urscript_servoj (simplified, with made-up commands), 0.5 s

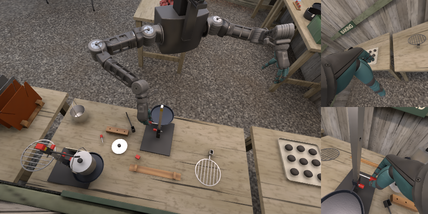R joints 73 86 -79 119 -125 56 -99, 533 -389 194, 16 28 -95, 86 -50 0, 4, tips 16 32 125, 16 59 126, 6 44 67, -10 41 59. L joints 81 59 -46 104 69 -97 35, 556 324 418, 0 0 -100, -100 0 0, 96, tips 15 12 123, 21 -106 124, 4 -106 125, -13 -107 122. Torso joints 241. Base. Camera 954 -529 1063, -49 23 -84, 33 94 7
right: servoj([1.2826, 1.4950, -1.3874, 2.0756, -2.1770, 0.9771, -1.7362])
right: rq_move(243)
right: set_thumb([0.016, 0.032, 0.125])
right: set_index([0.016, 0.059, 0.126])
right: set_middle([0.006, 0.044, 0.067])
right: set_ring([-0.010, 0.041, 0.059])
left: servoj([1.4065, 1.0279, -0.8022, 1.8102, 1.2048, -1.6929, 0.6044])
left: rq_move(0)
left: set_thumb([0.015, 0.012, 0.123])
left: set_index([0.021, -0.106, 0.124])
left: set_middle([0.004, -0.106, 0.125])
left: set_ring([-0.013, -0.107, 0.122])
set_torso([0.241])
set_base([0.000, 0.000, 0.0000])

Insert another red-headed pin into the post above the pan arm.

right: servoj([1.2861, 1.4724, -1.3817, 2.0695, -2.1734, 0.9945, -1.7455])
right: rq_move(255)
right: set_thumb([0.016, 0.038, 0.123])
right: set_index([0.017, 0.052, 0.124])
right: set_middle([0.006, 0.044, 0.066])
set_base([0.000, 0.000, 0.0004])
